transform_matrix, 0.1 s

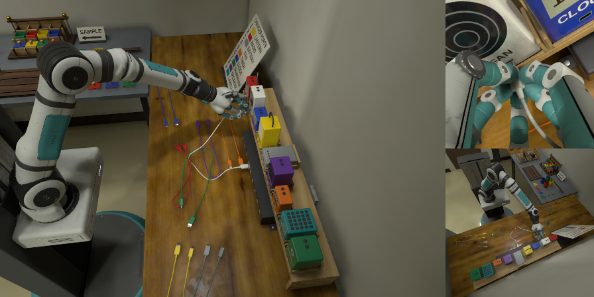R 703 313 101, 79 2 -62, -62 -2 -79, 8, tips 0 -17 143, 11 -4 146, 6 7 145, -6 7 145, -12 -3 146. Base. Camera 514 -505 906, 8 62 -78, 99 -12 1
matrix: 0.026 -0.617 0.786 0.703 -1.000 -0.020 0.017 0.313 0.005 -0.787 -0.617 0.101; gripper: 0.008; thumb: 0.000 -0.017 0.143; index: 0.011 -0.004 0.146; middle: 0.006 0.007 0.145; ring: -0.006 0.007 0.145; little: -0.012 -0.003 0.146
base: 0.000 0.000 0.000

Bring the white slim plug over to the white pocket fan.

matrix: 0.024 -0.617 0.787 0.703 -1.000 -0.018 0.016 0.313 0.004 -0.787 -0.617 0.101; gripper: 0.000; thumb: 0.000 -0.016 0.142; index: -0.002 0.001 0.139; middle: 0.000 0.000 0.139; ring: 0.001 -0.001 0.140; little: 0.000 -0.001 0.140
